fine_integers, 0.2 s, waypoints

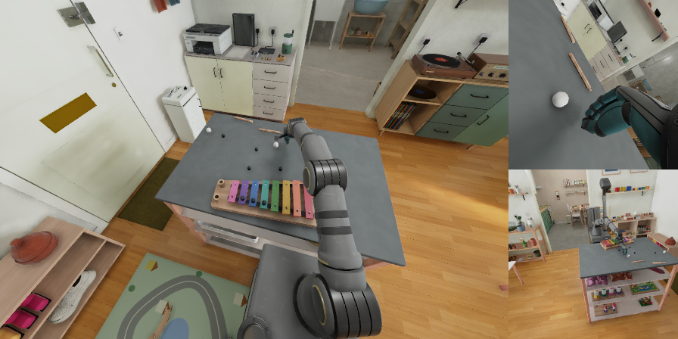R 703 175 53, 7 -7 -99, 96 28 5, 9, tips 13 30 105, 18 50 105, 3 52 105. Base. Head 15 52. Camera 30 161 663, 58 17 -79, 26 -97 -1
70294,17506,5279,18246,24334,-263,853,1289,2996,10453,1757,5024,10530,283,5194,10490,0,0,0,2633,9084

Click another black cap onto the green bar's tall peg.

64360,17427,6470,15095,26753,-2727,0,1389,3946,10153,1757,4474,10330,346,4843,10388,2,18,4,2610,9077
